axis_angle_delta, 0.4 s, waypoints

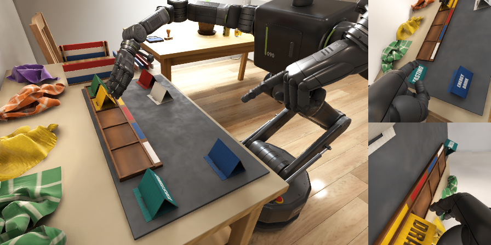R 693 -216 809, 72 -1 -69, 1 100 -1, 96, tips 15 -10 123, 21 104 125, 4 105 125, -13 105 122, -28 103 103. L 464 330 948, -7 6 -100, -76 64 9, 0, tips 26 -83 87, 27 -144 97, 5 -40 64, -10 -38 58, -21 -38 54. Base. Camera 812 517 1162, -40 -71 -58, -88 48 2

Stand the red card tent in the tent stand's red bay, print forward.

right position: -13.8 -6.8 3.1; rotation: 0.00 -0.01 1.00 4.3; thumb: 0.0 0.0 0.0; index: 0.0 0.1 0.0; middle: 0.0 0.0 0.0; ring: 0.0 0.0 0.0; little: 0.0 0.0 0.0
left position: 0.0 -0.1 0.1; thumb: 0.0 0.0 0.0; index: 0.0 0.0 0.0; middle: 0.0 0.0 0.0; ring: 0.0 0.1 0.1; little: 0.0 0.0 0.0
base: 0.0 0.0 0.0
